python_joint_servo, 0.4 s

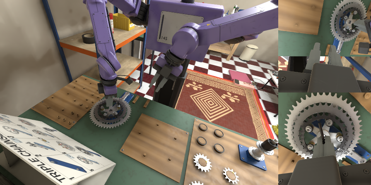R joints 125 18 27 103 -49 -48 109, 496 -189 92, 5 -5 -100, -67 -74 0, 4. L joints 126 30 57 121 -61 -52 98, 424 -1 224, 16 -31 -94, 4 -95 32, 22. Torso joints 818. Base. Camera 840 98 546, -70 -28 -65, -43 90 8
right.servo_j([2.180, 0.313, 0.464, 1.806, -0.849, -0.830, 1.897])
right.gripper.move(0.004)
left.servo_j([2.200, 0.528, 1.000, 2.110, -1.059, -0.914, 1.711])
left.gripper.move(0.022)
torso.move(0.818)
base.move(0.000, 0.000, 0.000)

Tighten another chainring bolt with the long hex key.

right.servo_j([2.272, 0.230, 0.347, 1.908, -0.731, -0.731, 2.332])
right.gripper.move(0.000)
left.servo_j([2.208, 0.528, 1.000, 2.121, -1.064, -0.912, 1.723])
